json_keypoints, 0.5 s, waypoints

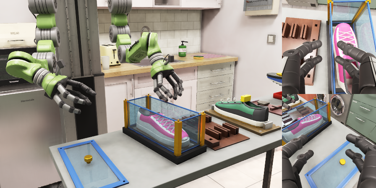R 613 -189 200, 55 67 -49, 77 -64 -1, 77, tips 19 -51 147, 18 43 147, -18 45 147, -18 -43 147. L 636 155 172, 61 5 -79, 8 -100 0, 29, tips 18 23 147, 18 -22 147, -18 -23 147, -18 22 147. Base. Camera 1422 -411 448, -85 46 -27, 48 88 -2
{"right": {"points": [546.7, -269.8, 258.2, 575.7, -157.8, 200.0, 650.7, -219.9, 199.4], "thumb": [18.7, -50.8, 146.9], "index": [18.4, 42.5, 146.6], "middle": [-18.4, 44.5, 146.9], "ring": [-18.4, -43.1, 146.7]}, "left": {"points": [563.0, 149.7, 267.1, 637.5, 130.5, 171.7, 633.8, 179.8, 171.7], "thumb": [18.3, 23.2, 146.8], "index": [18.4, -22.2, 146.7], "middle": [-18.4, -22.7, 146.7], "ring": [-18.4, 21.8, 146.7]}, "base": [0.0, 0.0, 0.000]}

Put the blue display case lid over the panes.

{"right": {"points": [571.1, -250.5, 250.5, 620.5, -173.7, 165.4, 659.9, -229.8, 165.3], "thumb": [18.6, -31.2, 147.0], "index": [18.4, 31.6, 146.6], "middle": [-18.4, 32.2, 146.9], "ring": [-18.4, -31.9, 146.8]}, "left": {"points": [504.6, 219.6, 279.3, 581.9, 143.7, 202.1, 607.2, 255.4, 202.6], "thumb": [18.3, 56.9, 146.9], "index": [18.4, -57.5, 146.9], "middle": [-18.4, -58.3, 146.9], "ring": [-18.4, 57.3, 146.9]}, "base": [-0.3, 0.1, 0.000]}
